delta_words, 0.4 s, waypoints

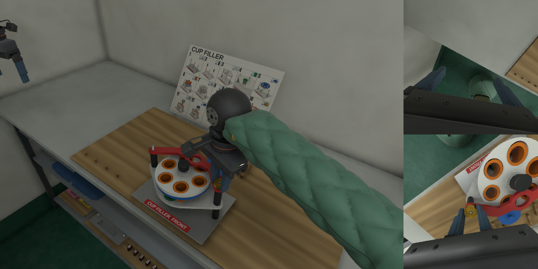R 64 481 421, 0 100 0, -58 0 81, 27. L -623 409 799, 0 100 0, 94 0 -33, 110. Base. Camera 647, 3 62 78, 100 -4 0

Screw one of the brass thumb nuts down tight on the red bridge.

R left 1 down 1 cw 52 close 8 L right 0 B500500500
